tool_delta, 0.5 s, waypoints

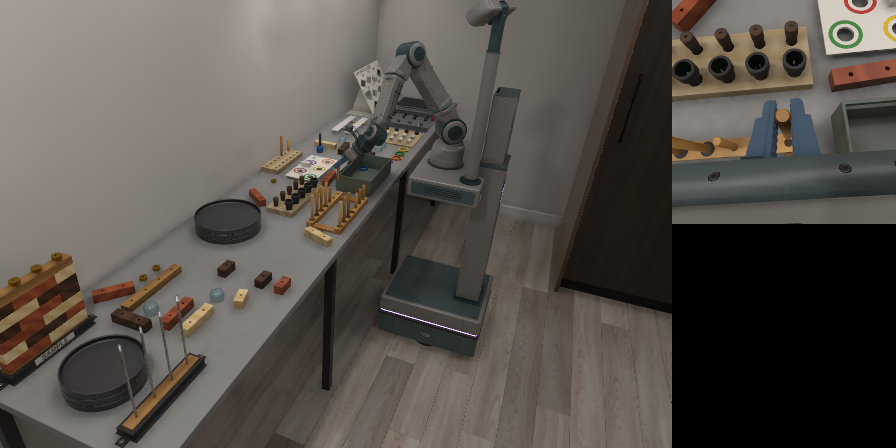R 33 823 1943, -65 70 29, 41 -1 91, 11. Base. Camera 980, 2 50 87, 100 -3 0

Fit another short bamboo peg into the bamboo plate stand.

R457499540501499499489 B500500500
